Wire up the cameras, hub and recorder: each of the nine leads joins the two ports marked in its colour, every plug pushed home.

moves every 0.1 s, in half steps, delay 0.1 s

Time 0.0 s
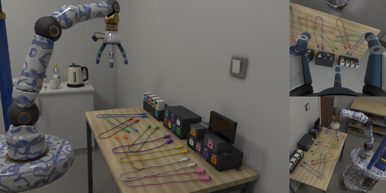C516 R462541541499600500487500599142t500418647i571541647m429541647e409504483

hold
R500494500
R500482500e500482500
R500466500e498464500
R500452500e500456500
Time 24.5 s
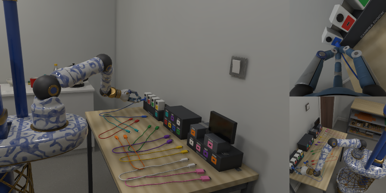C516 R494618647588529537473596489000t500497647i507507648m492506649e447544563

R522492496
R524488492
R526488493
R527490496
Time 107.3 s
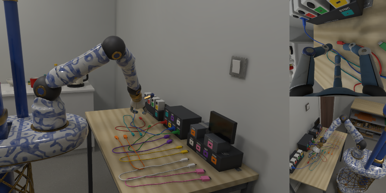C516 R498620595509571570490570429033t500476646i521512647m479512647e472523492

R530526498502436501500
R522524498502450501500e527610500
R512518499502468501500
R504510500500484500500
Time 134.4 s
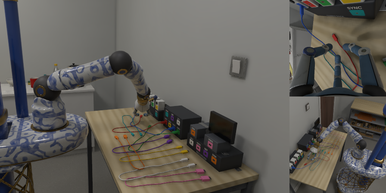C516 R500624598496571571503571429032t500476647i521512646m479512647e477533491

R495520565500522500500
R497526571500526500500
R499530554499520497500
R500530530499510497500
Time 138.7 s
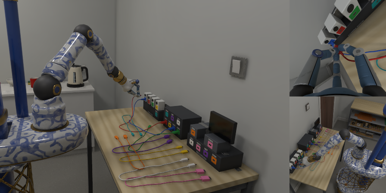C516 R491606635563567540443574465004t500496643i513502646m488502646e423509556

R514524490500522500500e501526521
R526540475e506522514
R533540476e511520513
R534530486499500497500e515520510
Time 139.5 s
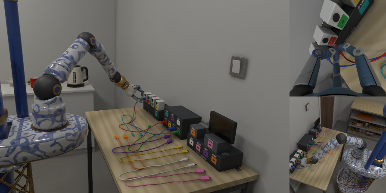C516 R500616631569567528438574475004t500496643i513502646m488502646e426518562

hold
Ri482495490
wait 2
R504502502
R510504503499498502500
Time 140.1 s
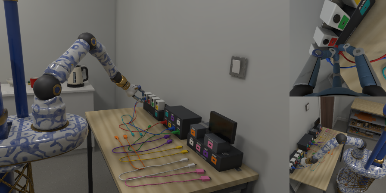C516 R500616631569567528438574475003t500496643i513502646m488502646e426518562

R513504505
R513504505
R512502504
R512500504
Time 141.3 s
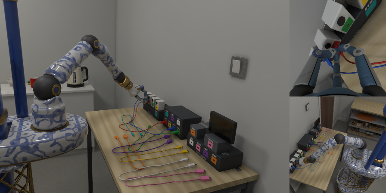C516 R505617633568568528437573474003t500497642i512503646m488502646e430521562

R512502502i474489483m526489482
R514500503
R516502504500500500500
Rm525489483
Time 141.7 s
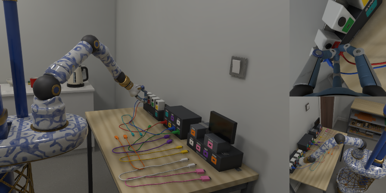C516 R505617633568568528437573474002t500498642i512503645m489502645e431521562

Ri474490483
hold
R513502500
Rt500509495i472488481m528488480
Rt500510494i471488480m529488479
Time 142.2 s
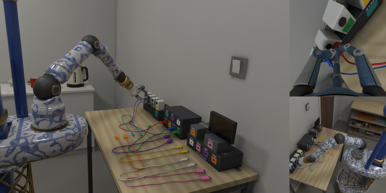C516 R505617634567568528437573473002t500498641i512503645m488502645e431521562

R515504501i471488479m529487478
R518504500
R520504501i471488480m529488479
R519504503i471487479
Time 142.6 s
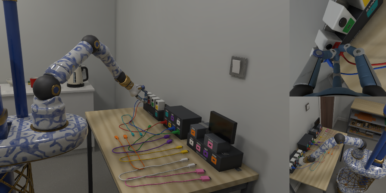C516 R506616633567568528437573473001t500499641i512503645m489501645e431521561

Rt500510493i473488481m528490480
hold
hold
Rt500509493
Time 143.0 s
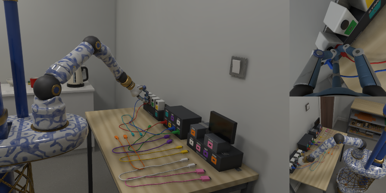C516 R508617634567568528437573474000t500500641i510502645m489499645e432522562

Rt500509494m527491481
R500500500
hold
Ri475489481
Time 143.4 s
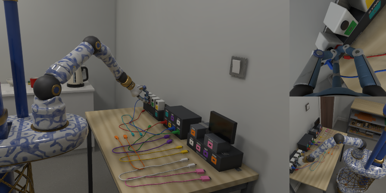C516 R508617634568568528437573474000t500501640i509502644m490499644e432522562

Rt500508493
Ri476490481m526492481
Rt500504496i481492486m521494486
Rt500488506i502505503m500507503
Rt500490506i501505503m501506503
Rt500490506i501505504
Ri498502502m504503501
Rt500495503i497499500m504500500
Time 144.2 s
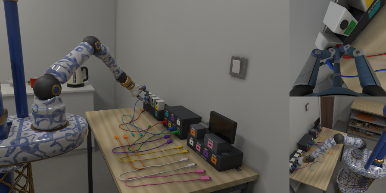C516 R507617634568568528437573474003t500495643i511506647m489504647e432522562

Ri495497499m504499500
Ri495497499m504498500
R498496499m504498499
R491494495t500490503i504502499m496502499
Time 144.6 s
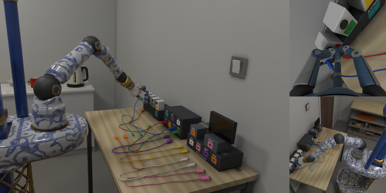C516 R507617634568568528437573474000t500495643i508505648m491505648e432522562

R482492491t500489503i505502499
R477492488500498500500
R476494481499486502500t500497501i503501500
R480500469497472505500t500501500m499501500
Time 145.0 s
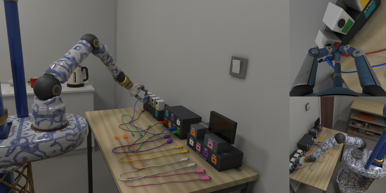C516 R504616632568568529438573473012t500484646i511506647m488506647e429519561

R484504458496462507500t500502500e514460460
R486512450493454510500t500502500m501500500e562462429
R488516446490446511500i499500500
R488514444490438511500
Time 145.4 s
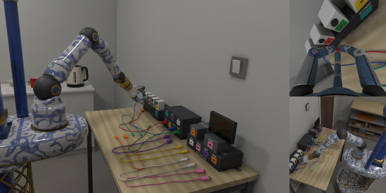C516 R499617624555572543444569455012t500486646i512507647m488507647e434511552

R485514447491434509500
R489518452492438507500
R495526466493446505500t500504500i497498499m503498499
R497538485496456503500t500503499i496497498m505497498
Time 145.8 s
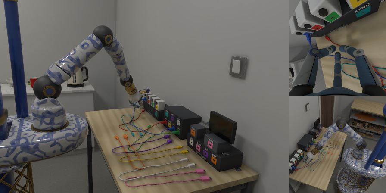C516 R496620613527578556467563429011t500486646i511507647m488506647e454510529

R502544496501468503500t500501500i498499500m502499500
R503542499502478501500t500501499i499499499m502499499
R503536499502488501500t500504499i496498498m505498498
R500530500t500500501i501500500m500501500
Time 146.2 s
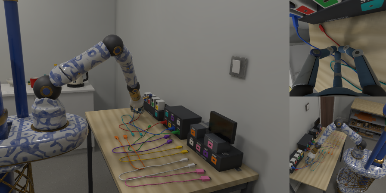C516 R495629611512579560485561422005t500489646i509505646m491505646e466520521

R500526500500498500500t500501500i497498499m503498499
R500520500t500499501i501501501m499501501
R501514498t500502499i498499499m502499499
R502508496t500505498i495497497m506497497
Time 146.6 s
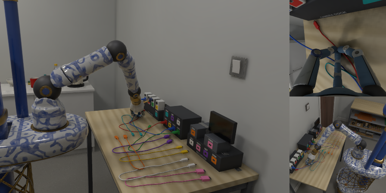C516 R495634612510579561487562422002t500490646i508504646m493504646e469525521

R501504489t500501500i501501501m499502501
R500504475
R497502458i502503502m497504502
R497502449i501504502
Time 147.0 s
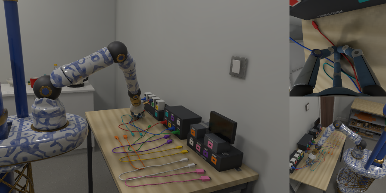C516 R495635609510579561487562422001t500490647i508502645m493502645e470525518

R498504447t500501500i501504502m498505502
R496504446i501505502m498505502
R497504444i502505503m498506503
R497506444i502506503
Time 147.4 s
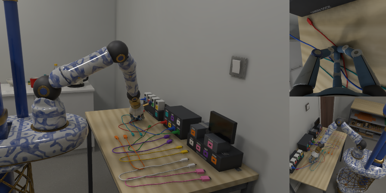C516 R495635597511578561487562423002t500490647i508502646m492502646e472524505

R498506447m498507503
R498506452i502507502m498508502
R500502462i502508502m498509502
R499494477
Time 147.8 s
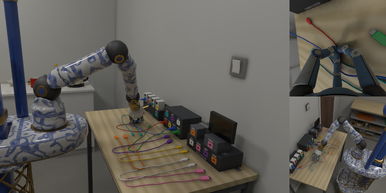C516 R495635588511578562488563423002t500490647i507502646m492502646e473524498

R499484493i503508503m498509503
R501476503499500502500
R502474513502500501500t500497500i503501500m497501500
R508478524504500500500i502497498m498497498
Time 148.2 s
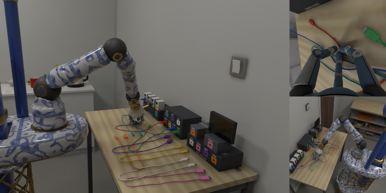C516 R495632585510578561487562423009t500491647i510510649m490511649e471521495

R511484535507498499500t500496500m498496498
R512486542508498497500t500494500i504500499m496499499
R512486542510498498500t500496500i503501500m497500500
R512486542510498498500t500492500i507504500m493503500
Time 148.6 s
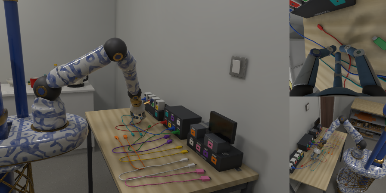C516 R497627592510575565488566425012t500486647i512507647m488508647e471521497

R510488537508500497500t500497500i503501500m497501500
R507492531505500498500t500493500i507503500m493504500
R504494518504500500500
R503498508
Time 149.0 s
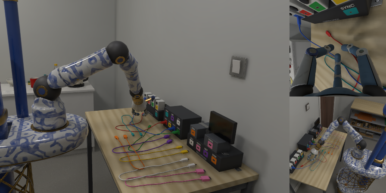C516 R499625600510572569489570429024t500480647i517510647m483510647e473525500

R502498501
hold
hold
hold
R501504519
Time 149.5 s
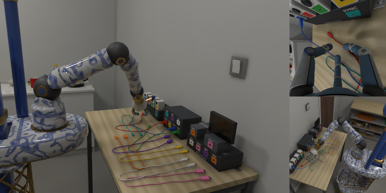C516 R499624601510571570489571430033t500476647i521512647m479512647e473525500

R504508540500504500500
R505512564500506500500
R506514580501508498500
R507516582501508498500
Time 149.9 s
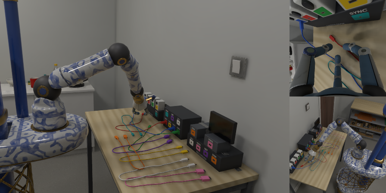C516 R500626610512571570487571430033t500476647i521512647m479512647e474527508

R505518573501508498500
R504524545
R502526522
R503520508
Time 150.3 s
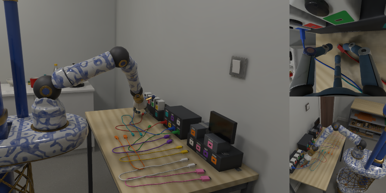C516 R501631624515571569484571431033t500476647i521512647m479512647e472532523

R501512503
hold
Ri500502500
hold
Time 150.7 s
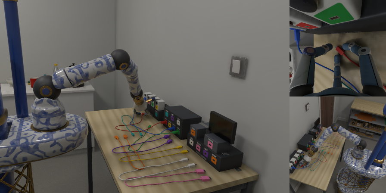C516 R501634625516571569484571431031t500476647i521510646m479510646e473535524

Ri500503500m500503501
R498504499m500504501
R499506497
R498508495t500503500i498501501m502502501
R498508495499498502500t500509500i493498501m507499501
R500508496t500513500i490497501m511497501
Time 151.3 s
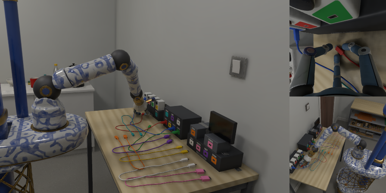C516 R501634625516570569485571431029t500477647i521509646m480508646e473535523

Rt500509499m508499500
R500506500t500505498i494500498m507500498
Rt500509496i488496494m512496494
R500506500t500512494i482493490m518493490
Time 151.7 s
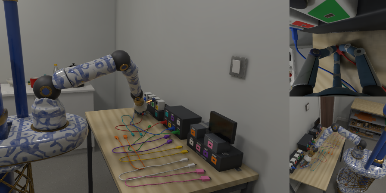C516 R501635624515571569485571431011t500488646i514504646m487504646e474535523

Rt500511495
hold
R500496500
R500490500
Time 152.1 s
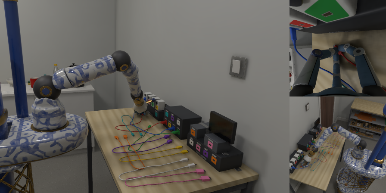C516 R501635624515571569485571431004t500495643i512502645m488502645e474536523

R500476500
R498464499
R498462499
R500468500
